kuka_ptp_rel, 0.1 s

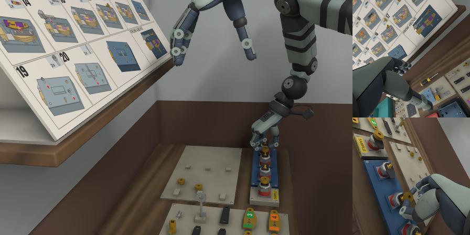R joints 116 35 -49 113 -63 12 -69, 338 -439 862, -3 0 -100, 96 27 -3, 9, tips 15 24 90, 15 53 91, 5 38 53, -8 36 47. L joints 164 1 45 99 42 -30 6, 487 20 1233, 0 0 -100, -100 0 0, 81, tips 13 10 103, 18 -89 104, 3 -89 105, -11 -90 102. Torso joints 776. Base. Camera 494 501 1320, 10 -93 -34, -99 -9 -6

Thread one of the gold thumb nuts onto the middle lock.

R: PTP_REL {A1 -0.37, A2 0.29, A3 0.34, A4 -0.24, A5 0.06, A6 0.16, A7 -0.12}
R: GRIP(0.0)
L: PTP_REL {A1 0.04, A2 -0.03, A3 0.05, A4 0.02, A5 0.02, A6 -0.01, A7 0.04}
